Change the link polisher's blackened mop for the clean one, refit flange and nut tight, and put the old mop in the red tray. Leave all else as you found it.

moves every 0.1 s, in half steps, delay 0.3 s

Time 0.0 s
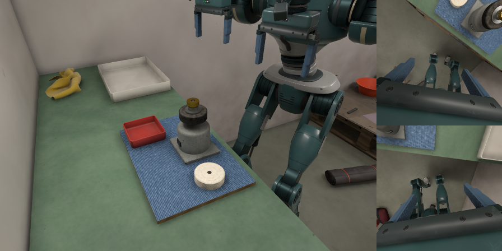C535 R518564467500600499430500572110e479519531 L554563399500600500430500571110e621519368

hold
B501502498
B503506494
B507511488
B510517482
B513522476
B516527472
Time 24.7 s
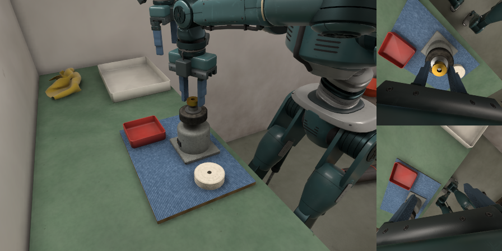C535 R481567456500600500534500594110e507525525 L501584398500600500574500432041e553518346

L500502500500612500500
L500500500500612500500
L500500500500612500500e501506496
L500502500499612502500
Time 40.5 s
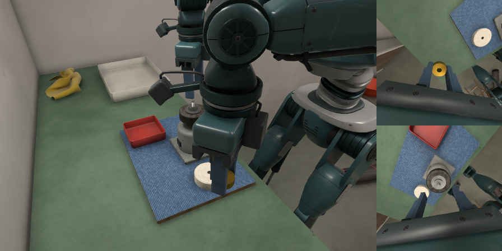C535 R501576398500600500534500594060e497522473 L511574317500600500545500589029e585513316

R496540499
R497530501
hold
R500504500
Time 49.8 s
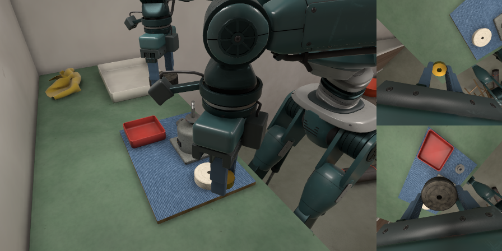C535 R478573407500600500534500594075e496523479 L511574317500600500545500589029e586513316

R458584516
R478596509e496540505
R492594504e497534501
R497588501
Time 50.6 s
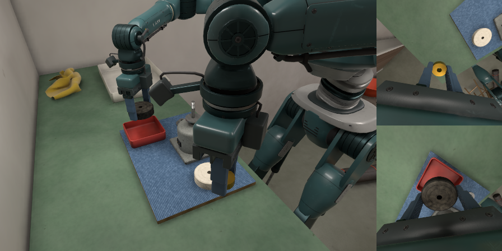C535 R461603415500600501534499594075e494536481 L511574317500600500545500589029e586513316

hold
hold
hold
R500520500
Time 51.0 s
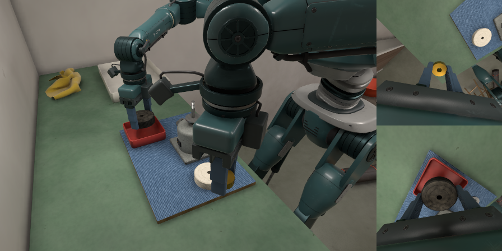C535 R461608415500600500534500594075e494540481 L511574317500600500545500589029e586513316

R502540501
R501548503
R500542500
R500532500
R500522500
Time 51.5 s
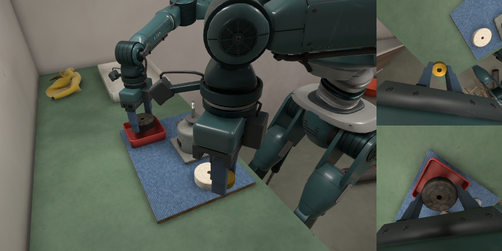C535 R461612415500600500534500594075e494542480 L511574317500600500545500589029e585513316

R502512501
R502504501
R500504500500502500500
hold
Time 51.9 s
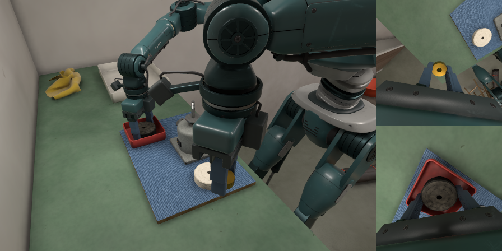C535 R461620415500600500534500594075e495546480 L511574317500600500545500589029e585513316

hold
R500500500498500499515
hold
R500496500
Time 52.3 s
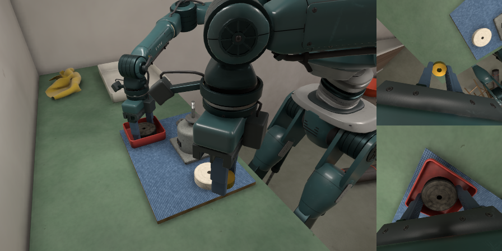C535 R461620415500600501534500594075e495546479 L511574317500600500545500589029e586513316

R502490501
R500472500
R500454500
R500430500
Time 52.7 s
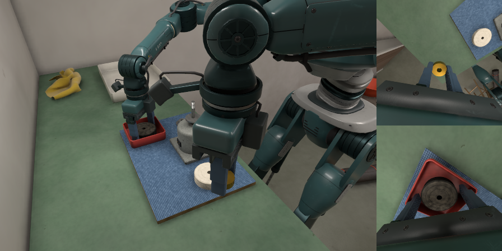C535 R461620415500600500534500594090e495546480 L511574317500600500545500589029e586513316

R502410501
R505396498
R510394491
R520398480501498498500
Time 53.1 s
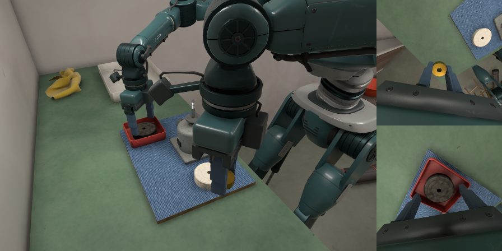C535 R461608415500600500534500594090e494539482 L511574317500600500545500589029e586513316

R534410466
R551434449
R566460433502500501500
R574484427e510480444
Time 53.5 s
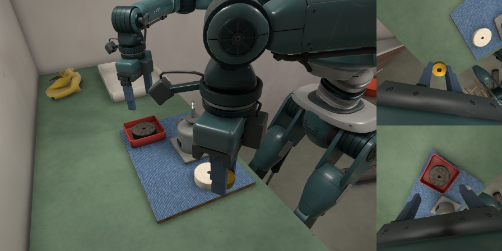C535 R463588413500600500534500594090e495531481 L511574317500600500545500589029e585513316

R575494424
R575500424
R576502422
R576500422
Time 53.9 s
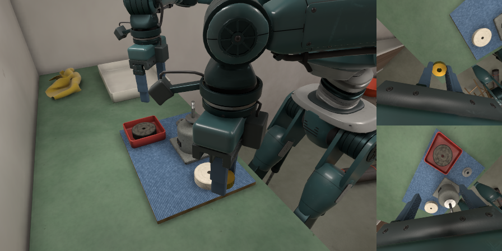C535 R476578400500600500534500594090e497525472 L511574317500600500545500589029e585513316

R575502424
R572514427
R568532432500500500500
R551562449
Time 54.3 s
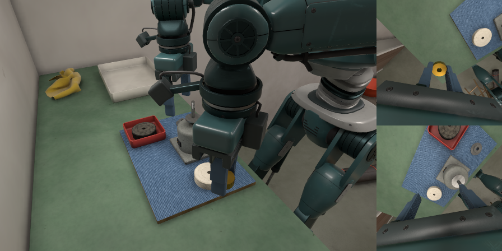C535 R493578382500600500534500594090e501524457 L511574317500600500545500589029e585513316

R532588467
R513596483
R504592495
R500570500
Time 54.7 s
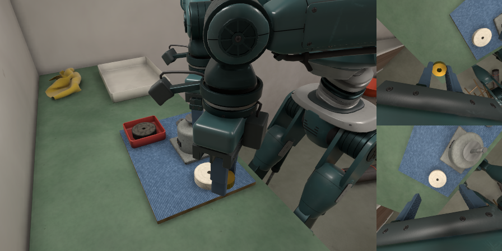C535 R507585368500600500534500594090e507528443 L511574317500600500545500589029e585513316

R500548500
R500524500
R500508500
hold
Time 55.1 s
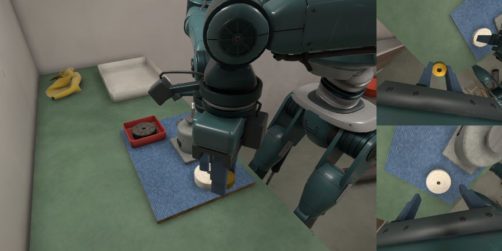C535 R509604366500600500534500594090e508538440 L511574317500600500545500589029e585513316

hold
hold
R500516500500502500506
R498536499
R498550499
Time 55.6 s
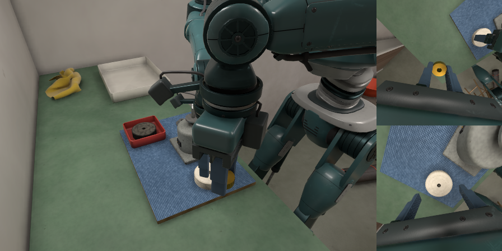C535 R509607366500600500534500594090e508540440 L511574317500600500545500589029e585513316

R498554499
R500544500
R497532501
R497516501
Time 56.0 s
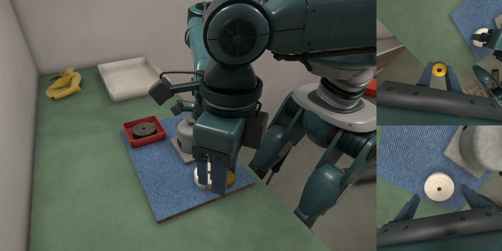C535 R508614366500600500534500594096e509543440 L511574317500600500545500589029e585513316

hold
hold
R500500500500500500460
R500500500500500500460
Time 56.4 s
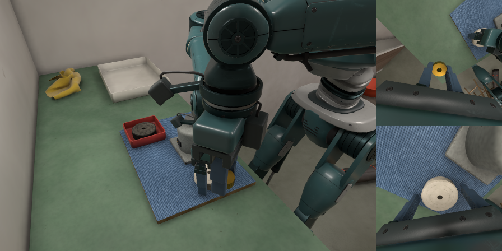C535 R508621366500600500534500594096e509547439 L511574317500600500545500589029e585513316

R500500500500500500460
R502500501500500500460
R502500501500500500460
R500500500500500500490
R500490500500500500490
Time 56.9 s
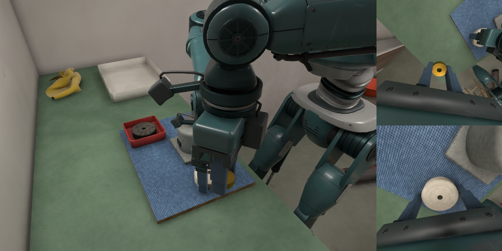C535 R508621366500600500534500594078e510547439 L511574317500600500545500589029e585513316

R500470500500500500490
R500442500
R500418500
R500402500
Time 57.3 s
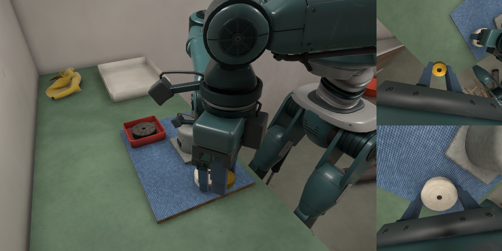C535 R508620366500600500534500594075e509547439 L511574317500600500545500589029e585513316

R500396500
R499394504501498498500
R498394510
R493406530e491442529
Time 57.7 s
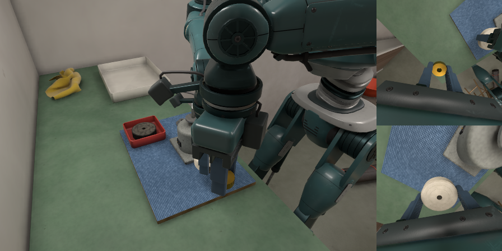C535 R508604366500600500534500594075e508538440 L511574317500600500545500589029e585513316

R485428556e477452556
R476454583500500500500
R471478596
R473498596
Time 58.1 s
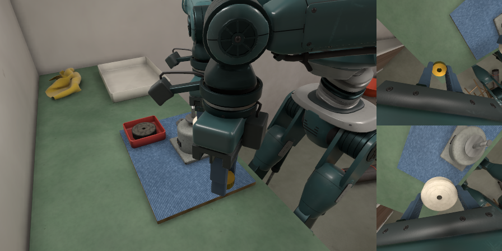C535 R507582369500600500534500594075e507526444 L511574317500600500545500589029e585513316

R476510587502500501500
R482518566
R488526538 L500500500
R494522517
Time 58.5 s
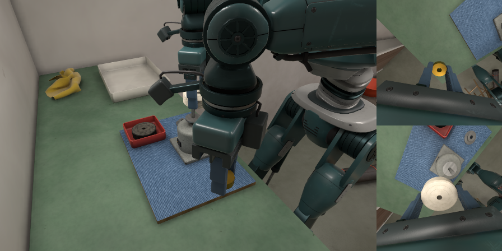C535 R502576388500600499534501594075e499522463 L511574317500600500545500589029e585513316

R498512506
hold
hold
R500506500
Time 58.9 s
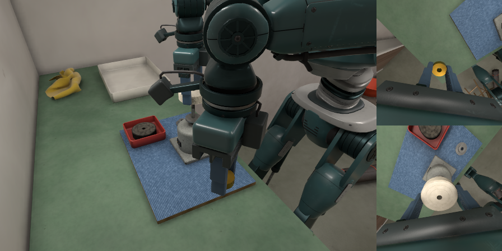C535 R500580398500600500534500594075e497524473 L511574317500600500545500589029e585513316

R500514500
R500516500
R501516498
R501518498
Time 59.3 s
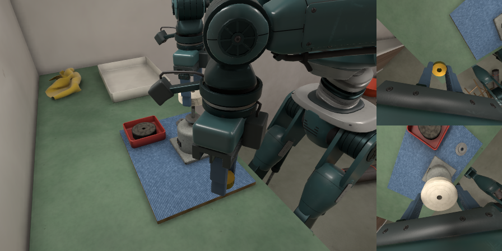C535 R500582398500600500534500594075e497525473 L511574317500600500545500589029e585513316

R503520499
R503518499
R503514499
R500508500
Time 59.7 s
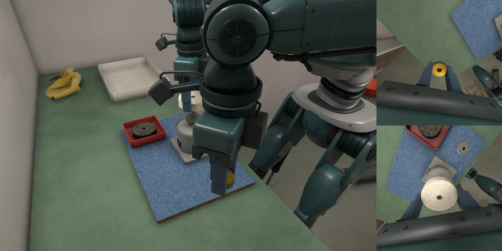C535 R500585398500600500534500594075e496526473 L511574317500600500545500589029e585513316

R498504499
R496502500
R495500502
R497502501
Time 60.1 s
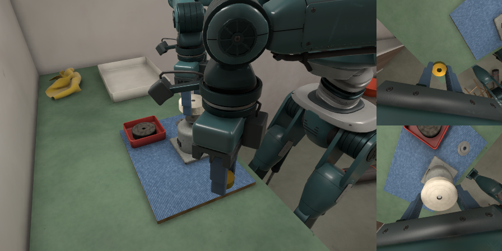C535 R500587398500600500534500594075e496528472 L511574317500600500545500589029e585513316

R502502501
R504500500
hold
R501500498
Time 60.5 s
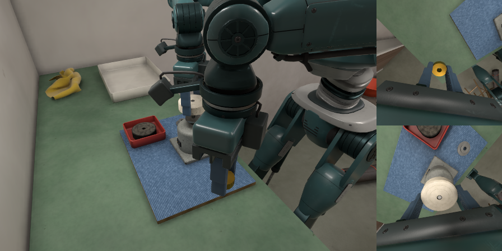C535 R499588398500600500534500594075e496528473 L511574317500600500545500589029e585513316

R498504499
hold
hold
hold
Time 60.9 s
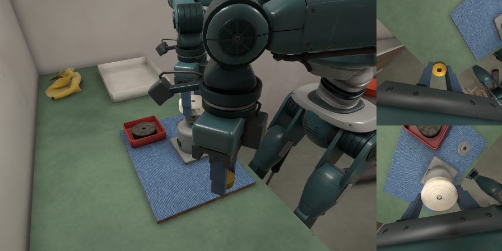C535 R500588398500600500534500594075e496528473 L511574317500600500545500589029e585513316

R500516500
R500532500
R500534500
R500526500
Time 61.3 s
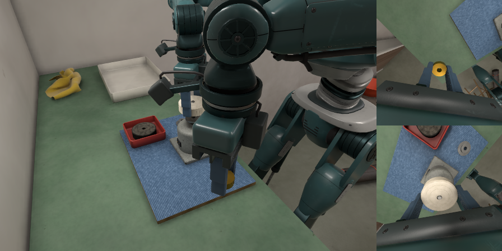C535 R499588398500600500534500594075e496528473 L511574317500600500545500589029e585513316

R500514500
hold
hold
R500502500500502500515
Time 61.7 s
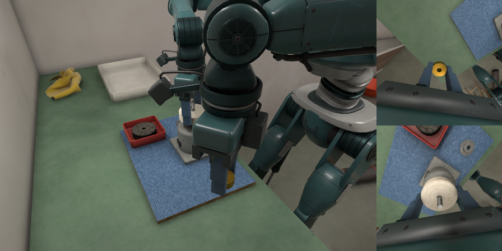C535 R499595398500600500534500594075e496531472 L511574317500600500545500589029e585513316

R500498500
R500496500
R500490500
R500476500
R499460502
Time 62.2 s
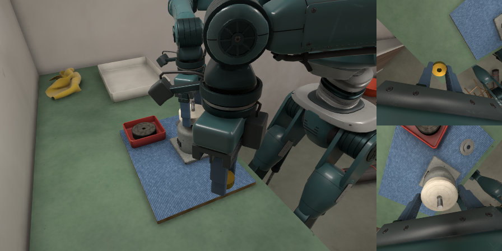C535 R499595398500600500534500594088e496532472 L511574317500600500545500589029e585513316

R500440506e504464512
R497428518500498500500
R489442547
R480468578
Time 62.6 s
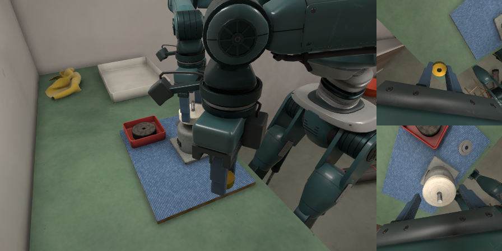C535 R499590398500600500535500594090e496529473 L511574317500600500545500589029e585513316

R475488595500500500500
R475502595
R478528588
R482554572e508524571
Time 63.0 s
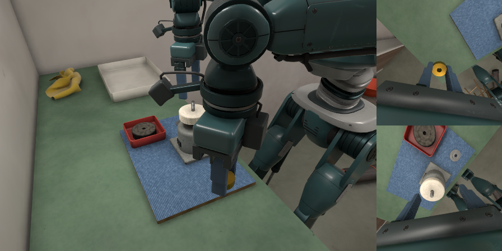C535 R497578408500600500534500594090e496523483 L511574317500600500545500589029e585513316

R486578548e505528544
R493592525
R497592509502502501500
R499582504
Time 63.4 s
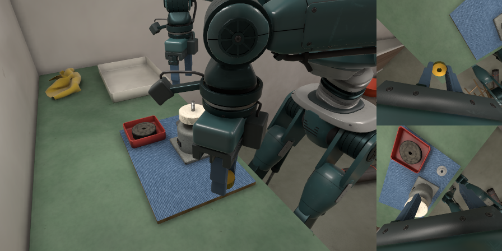C535 R493583426500600500534500594090e497527501 L511574317500600500545500589029e585513316

R500560500
R498542499
R498522499
hold
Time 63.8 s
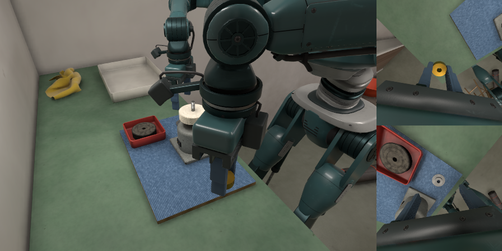C535 R492603430500600501534499594090e497535503 L511574317500600500545500589029e585513316

hold
hold
hold
R500514500500500500460
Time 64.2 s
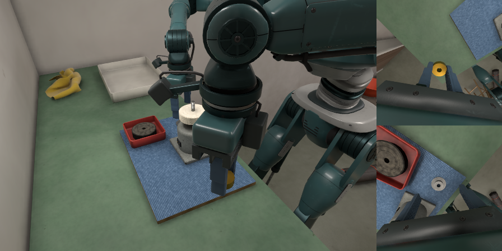C535 R492608430500600500534500594090e497538503 L511574317500600500545500589029e585513316

R500532500500500500460
R498544499500500500460
R499546497500500500465
R499540497
R500530500
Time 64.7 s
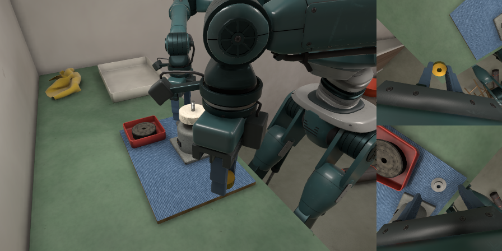C535 R492613430500600501534499594077e496540502 L511574317500600500545500589029e585513316

hold
R500504500
hold
hold
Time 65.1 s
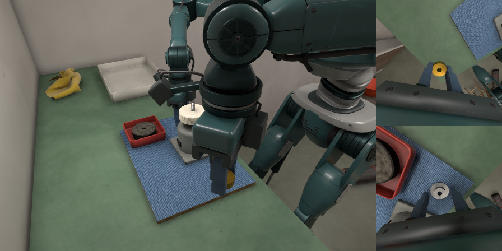C535 R491620430500600501534499594046e496543501 L511574317500600500545500589029e585513316

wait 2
R500500500500500500460
R500500500500500500460
R500500500500500500460
R500500500500500500463
hold
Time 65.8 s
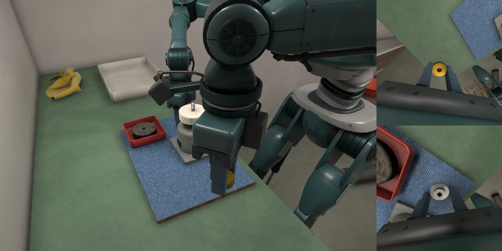C535 R491621430500600500534500594037e496544501 L511574317500600500545500589029e585513316

hold
R500488500
R500468500
R500444500
